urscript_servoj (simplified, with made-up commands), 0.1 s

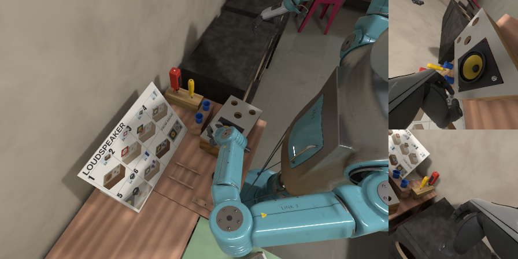R joints 13 142 -44 129 -38 6 162, 332 -460 1137, 0 0 -100, 100 0 0, 57, tips 15 11 124, 21 82 125, 4 83 125. L joints 79 30 -106 112 31 -47 30, 438 26 949, 33 12 -93, -35 94 0, 4, tips 17 -33 106, 18 -61 108, 6 -43 72. Torso joints 400. Base. Camera 378 436 1734, 15 -48 -87, -95 -30 0
right: servoj([0.2284, 2.4753, -0.7759, 2.2596, -0.6602, 0.1072, 2.8255])
right: rq_move(104)
right: set_thumb([0.015, 0.011, 0.124])
right: set_index([0.021, 0.082, 0.125])
right: set_middle([0.004, 0.083, 0.125])
left: servoj([1.3858, 0.5224, -1.8525, 1.9517, 0.5430, -0.8210, 0.5240])
left: rq_move(244)
left: set_thumb([0.017, -0.033, 0.106])
left: set_index([0.018, -0.061, 0.108])
left: set_middle([0.006, -0.043, 0.072])
set_torso([0.400])
set_base([0.000, 0.000, 0.0000])

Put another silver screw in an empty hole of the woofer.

right: servoj([0.2282, 2.4769, -0.7754, 2.2602, -0.6601, 0.1070, 2.8261])
right: set_index([0.021, 0.083, 0.125])
left: servoj([1.3726, 0.6840, -1.8948, 2.0650, 0.4733, -0.7791, 0.5211])
left: set_middle([0.006, -0.043, 0.073])
